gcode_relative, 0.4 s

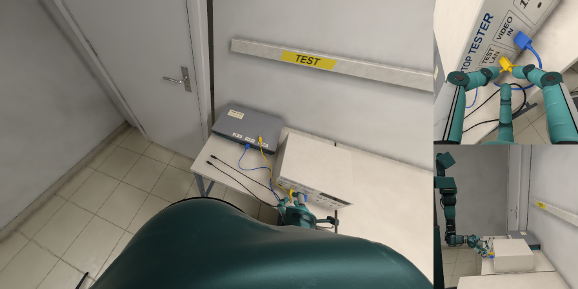R 152 -353 870, 61 -50 -62, -50 37 -78, 23, tips 0 -20 152, 18 10 152, -17 10 152. Base. Head -17 55. Camera 99 -21 1467, 55 -17 -82, -30 -96 0

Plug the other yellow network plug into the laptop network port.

G91 G1 X-1.3 Y3.1 Z3.5 A0.1 B0.2 C0.2 S23.7
